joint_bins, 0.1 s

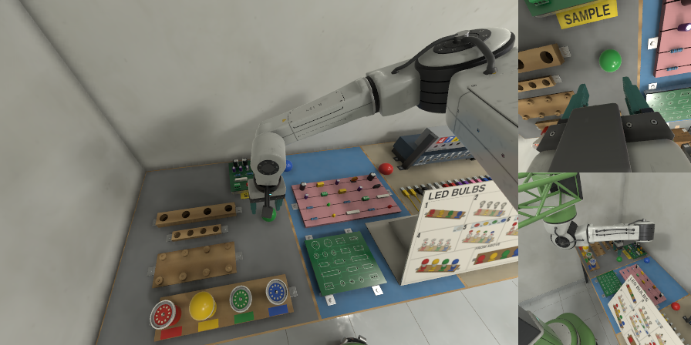R joints 51 92 -120 104 -96 60 -102, 733 -23 104, 0 0 -100, -41 -91 0, 65. Torso joints 540. Base. Camera 506 152 617, 53 -35 -77, -55 -83 0

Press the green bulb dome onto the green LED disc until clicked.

128 124 125 123 126 126 125 176 128 128 128 128
